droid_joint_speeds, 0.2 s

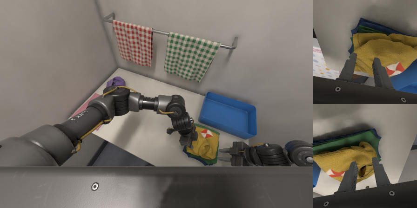R joints 43 85 -102 136 -19 -24 43, 236 -333 123, 19 41 -89, -91 41 -1, 30. L joints 62 -12 -96 88 -61 -18 66, 296 -194 121, -19 -41 -89, 91 -40 -1, 33. Torso joints 855. Base. Head 0 56. Camera 121 -1 759, 56 0 -83, 0 -100 0

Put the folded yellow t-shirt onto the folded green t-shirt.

[-0.07, -0.18, -0.02, 0.11, 0.03, -0.33, 0.06, 0.70, -0.06, -0.11, -0.04, -0.01, -0.04, -0.08, 0.11, 0.70, 0.000, 0.000, 0.000, 0.00, 0.00, 0.00]
